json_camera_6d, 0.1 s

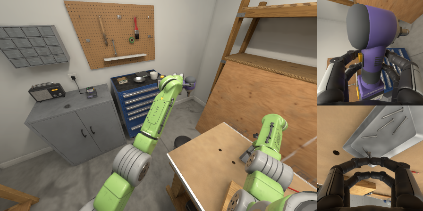R 577 327 631, -5 95 32, 99 9 -13, 0, tips 18 -8 130, 18 7 130, -18 6 130, -18 -6 130. L 125 -141 669, 31 -27 91, -2 96 29, 44, tips 19 38 146, 18 -22 145, -18 -24 145, -18 32 146. Base. Camera 705, 0 -78 -62
{"right": {"position": [0.577, 0.327, 0.631], "rotation": [0.151, -0.311, 0.938, 0.987, 0.094, -0.128], "gripper": 0.000, "thumb": [0.018, -0.008, 0.130], "index": [0.018, 0.007, 0.130], "middle": [-0.018, 0.006, 0.130], "ring": [-0.018, -0.006, 0.130]}, "left": {"position": [0.125, -0.141, 0.669], "rotation": [0.952, 0.112, -0.286, -0.025, 0.956, 0.292], "gripper": 0.044, "thumb": [0.019, 0.038, 0.146], "index": [0.018, -0.022, 0.145], "middle": [-0.018, -0.024, 0.145], "ring": [-0.018, 0.032, 0.146]}, "base": [0.000, 0.000, 0.000]}

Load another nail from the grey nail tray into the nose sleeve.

{"right": {"position": [0.573, 0.324, 0.631], "rotation": [0.137, -0.321, 0.937, 0.989, 0.104, -0.109], "gripper": 0.000, "thumb": [0.018, -0.006, 0.130], "index": [0.018, 0.004, 0.129], "middle": [-0.018, 0.004, 0.128], "ring": [-0.018, -0.004, 0.129]}, "left": {"position": [0.125, -0.143, 0.666], "rotation": [0.952, 0.112, -0.287, -0.024, 0.956, 0.291], "gripper": 0.030, "thumb": [0.019, 0.007, 0.137], "index": [0.017, 0.009, 0.131], "middle": [-0.019, 0.011, 0.128], "ring": [-0.019, -0.013, 0.126]}, "base": [0.000, 0.000, 0.000]}
